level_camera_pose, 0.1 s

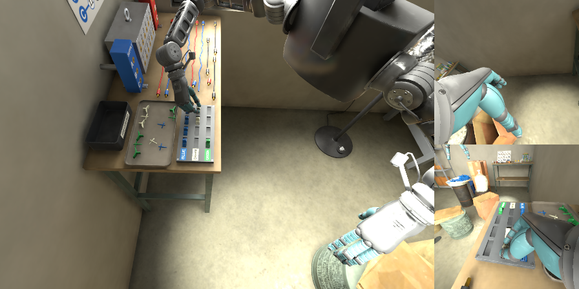R -42 669 553, 55 83 -1, -14 8 -99, 6, tips 15 32 125, 15 62 125, 7 43 71, -10 40 65. L 340 513 66, 0 100 0, 79 0 62, 96, tips 15 12 123, 21 -106 124, 4 -106 125, -13 -107 122. Camera 700, 5 87 50, 100 -5 0
R489667388555583499486508401006t500500500i500500500m500500500r500500500 L585628266500600500579500562096t500500500i500500500m500500500r500500500

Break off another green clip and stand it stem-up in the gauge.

R489662388554584499486507401006m499500502
